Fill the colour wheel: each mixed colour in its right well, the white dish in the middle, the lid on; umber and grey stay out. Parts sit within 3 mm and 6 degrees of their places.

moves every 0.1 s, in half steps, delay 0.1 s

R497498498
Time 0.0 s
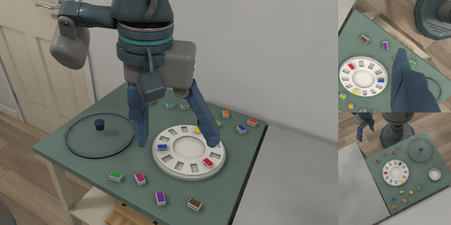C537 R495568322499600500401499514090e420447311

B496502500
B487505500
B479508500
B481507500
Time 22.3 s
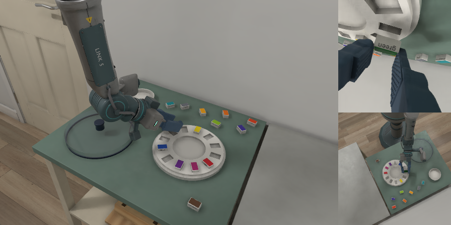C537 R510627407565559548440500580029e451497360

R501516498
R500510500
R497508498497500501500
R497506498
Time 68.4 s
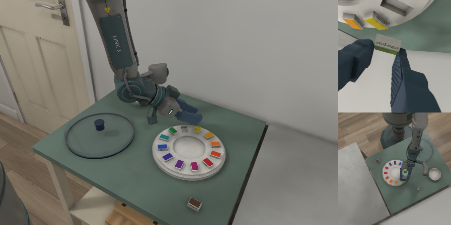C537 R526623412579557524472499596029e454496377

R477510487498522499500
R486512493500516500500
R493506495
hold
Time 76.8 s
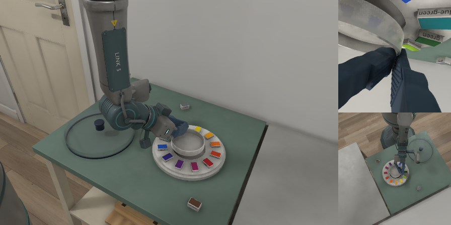C537 R519627398568558546444500583002e465495362

hold
R503504502
R508512506503500499500
R507512505
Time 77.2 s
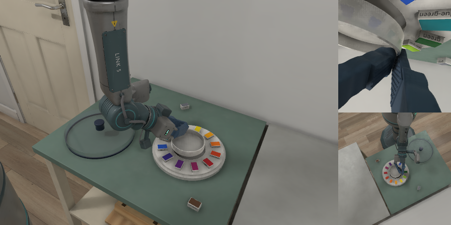C537 R520627399568558546444500583002e466496362

R502508501501500498500
R498508499
R496512499
R497508498
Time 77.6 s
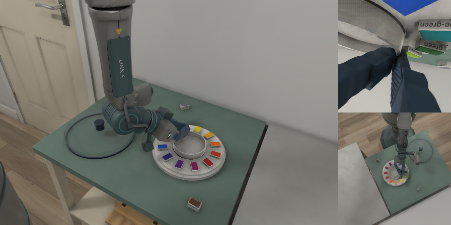C537 R521630399568557546444500583002e467500363

hold
hold
hold
R498498499500500500510
R498498499500500500509
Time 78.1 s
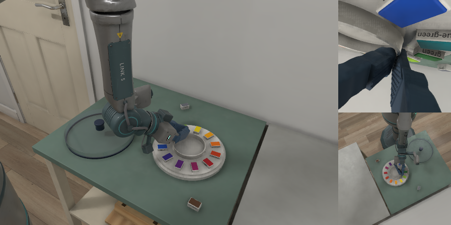C537 R520631399568557546444500583002e468500363

hold
R498496499
R498492499
R497474501
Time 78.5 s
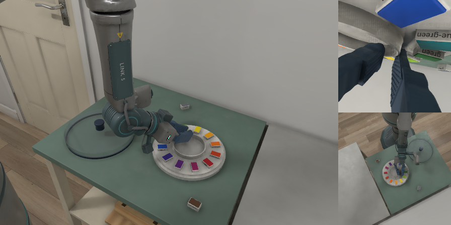C537 R520631399568557546444500583015e467500363

R493454500
R472446502500502500500
R449448504500504500532
R422460507499506502500
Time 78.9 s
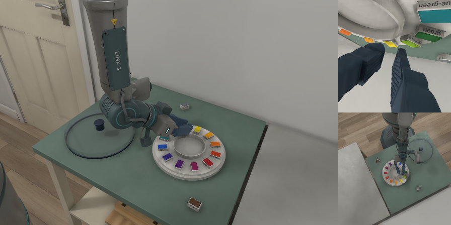C537 R517623400568557546445499583015e461490364

R407472509499506502500
R398482511500506500500
R397488509500506500500
R397490509499506502500
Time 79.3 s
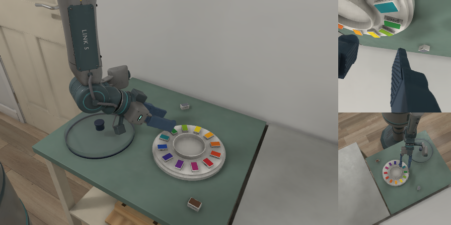C537 R497618402570558542449499586047e448485374

R395492508499506502500
R395494508500506500500
R394498510500506500500
R396500511499504502500
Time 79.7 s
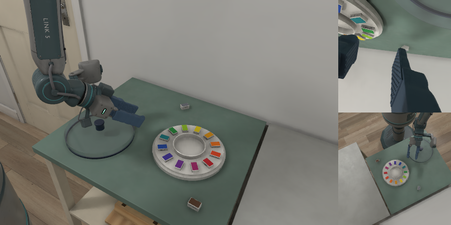C537 R475616404571559539453500588047e429484386

R398504511499504502500
R406512506499506502500
R418518507499506502500
R443524505499504502500
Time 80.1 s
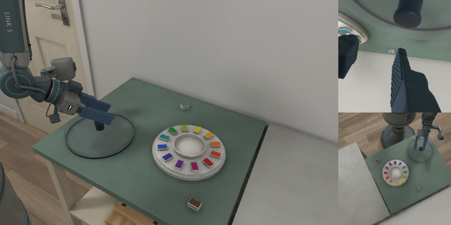C537 R455618406572560535456500590047e408486395

R467526502
R486518500500502500500
hold
hold
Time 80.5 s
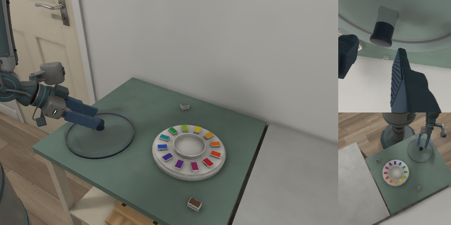C537 R448623407573560534458500591047e403490399

hold
R517512500
R530526501
R529528500
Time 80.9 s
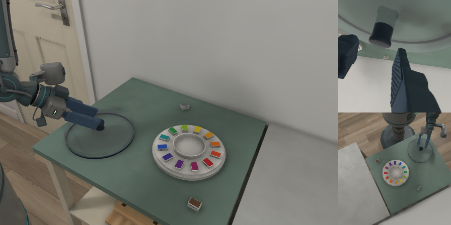C537 R450625407573560534458500591047e407493400

R517518497499498502477
R508506496
R503500495
hold
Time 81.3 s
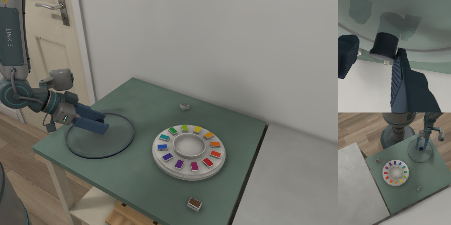C537 R454628407572561534457500590032e411496401

hold
R499498497
R499498497500502500491
hold
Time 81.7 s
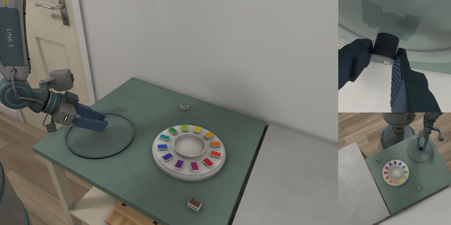C537 R454628407572561534457500590030e411496401

hold
R498486499
R504474498
R523458491
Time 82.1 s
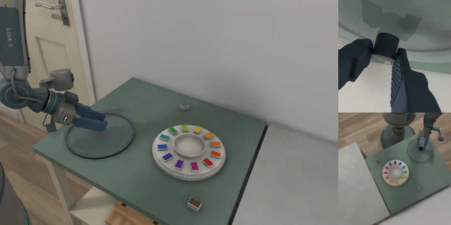C537 R454627407572561533458500591030e411493399

R548450487
R573454482
R590464479501500498500
R597474474
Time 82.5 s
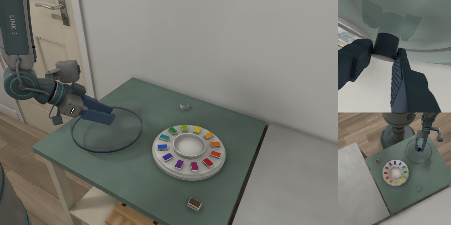C537 R466618404572561533458500591030e424484388

R599480476
R599482476
R597484474
R597486474
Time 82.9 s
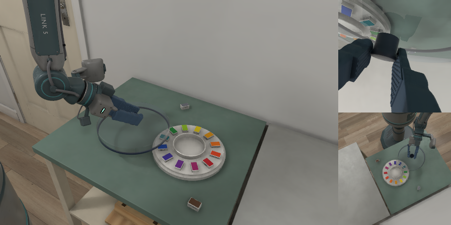C537 R487615399572561534458500591030e441480375

R597488474
R597490474
R596494476
R588502478
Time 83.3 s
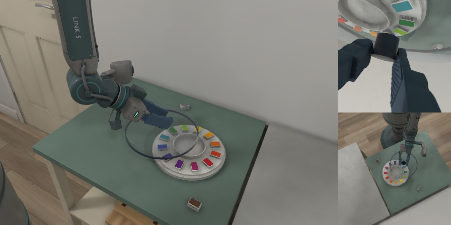C537 R509613394572560534458500591030e453480363

R575510479
R552518484
R530522491
R511514495
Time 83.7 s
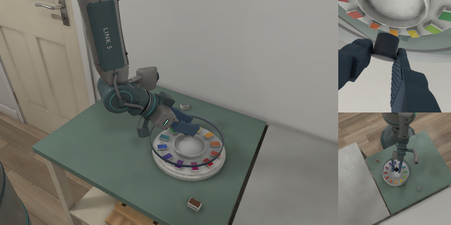C537 R523617391572561534458500591030e461485358

hold
hold
hold
R497506501
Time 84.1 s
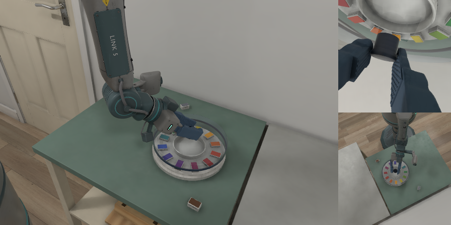C537 R524619391572560534458500591030e461486358

R499518502
R499520502
R498516499
R497512498
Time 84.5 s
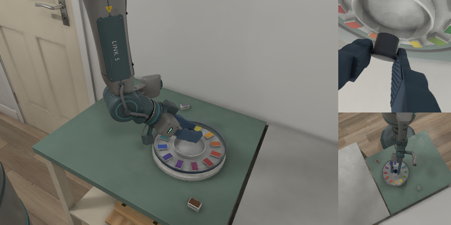C537 R524622391572560534458500591030e463490360

R497514498
R498512499
R498508499
hold
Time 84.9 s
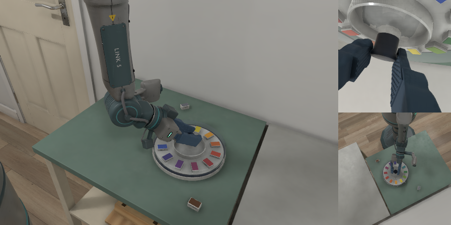C537 R524626391572560534458500591030e465493361

hold
R497504498500500500514
hold
hold
hold
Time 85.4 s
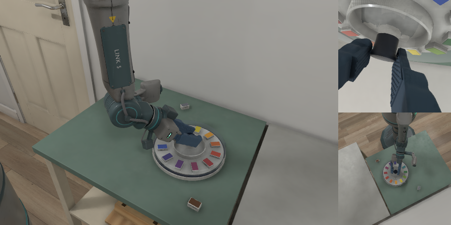C537 R524626391572560534458500591044e465493361

hold
hold
R494488498500500500508
R486474500
R470456494500500500513
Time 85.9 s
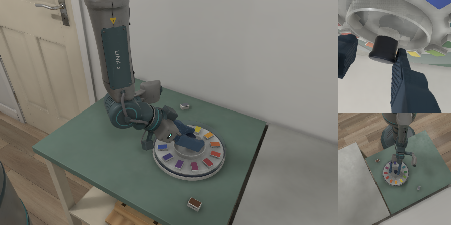C537 R524625391572560534458500591052e464491361

R456438482
R446430473
R441430469
R443438473
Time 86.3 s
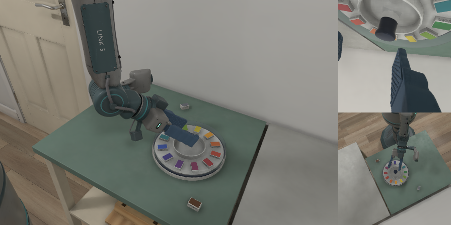C537 R514613387572560534458500591065e455478357

R453450477
R469468486
R486484493
hold
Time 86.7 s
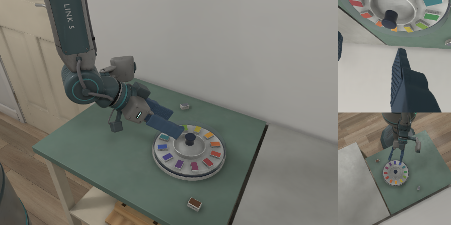C537 R506604384572560534458500591065e449471354

hold
hold
hold
hold
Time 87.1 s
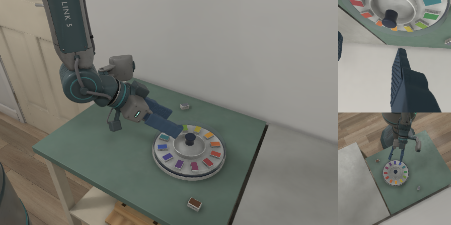C537 R506604384572560534458500591065e449471354

hold
hold
hold
hold
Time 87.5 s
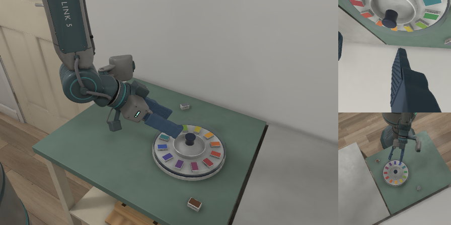C537 R506604383572560534458500591065e449471354

done
